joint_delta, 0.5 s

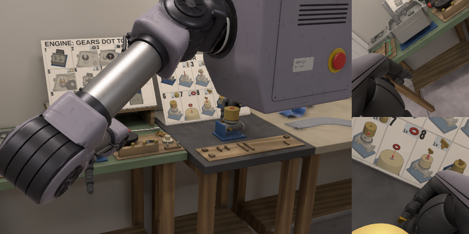R joints 41 15 45 28 -51 -3, 684 -385 34, 4 25 -97, 99 -15 0, 0, tips 15 39 124, 21 54 126, 5 55 126, -12 41 57, -27 38 53. L joints -49 56 142 4 -55 53, 292 342 117, 0 0 -100, -100 0 0, 96, tips 15 12 123, 26 -105 124, 5 -106 125, -16 -106 122, -40 -102 103. Torso joints 713. Base. Camera -613 607 597, 82 -48 -32, -50 -87 2

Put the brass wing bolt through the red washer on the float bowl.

R488505560490456526501t502514495i499491497m500492497r500502498l500502498 B500500500
